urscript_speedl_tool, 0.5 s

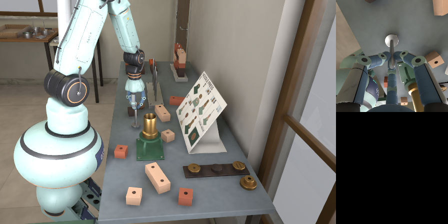R -137 603 1139, 1 100 0, 81 -1 -58, 6, tips 0 -11 146, 10 6 147, -9 5 147. Base. Camera 728, 2 48 87, 100 -4 0

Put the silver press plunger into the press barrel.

speedl(in_tool([-0.023, 0.044, -0.206, 0.00, -0.01, -0.82]), a=5)
rq_move(255)
set_thumb([0.000, 0.006, -0.004])
set_index([-0.006, -0.004, -0.003])
set_middle([0.008, -0.004, -0.006])
set_base([0.000, 0.000, 0.000])
